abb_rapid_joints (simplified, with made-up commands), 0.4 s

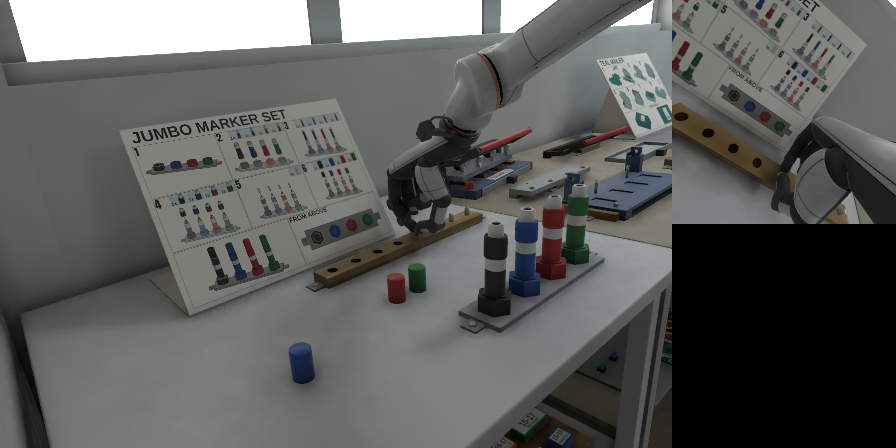R joints -7 19 98 -4 30 -13, 719 112 873, 0 0 -100, 99 17 0, 0, tips 24 53 154, 26 77 157, 9 62 92, -14 58 82, -30 58 75. Torso joints 376. Base. Camera 60 553 1167, 87 -37 -32, -42 -90 -10
MoveAbsJ [-7.2,19.0,98.1,-4.0,30.1,-13.1], v10, fine, tool0;
g_MoveTo 0.0;
Set_thumb [24.4,52.8,154.4];
Set_index [26.2,76.6,156.8];
Set_middle [9.1,61.7,92.3];
Set_ring [-13.8,58.3,82.3];
Set_little [-30.3,58.0,74.9];
Set_torso [376.2];
Set_base [0.0,0.0,0.0];

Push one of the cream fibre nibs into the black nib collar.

MoveAbsJ [-7.3,16.9,96.6,-5.6,34.3,-13.7], v80, fine, tool0;
g_MoveTo 0.3;
Set_thumb [25.3,58.9,151.6];
Set_index [27.6,68.8,152.6];
Set_middle [9.2,64.1,88.6];
Set_ring [-14.4,61.0,79.0];
Set_little [-30.7,59.9,71.8];
Set_base [0.1,0.1,0.0];
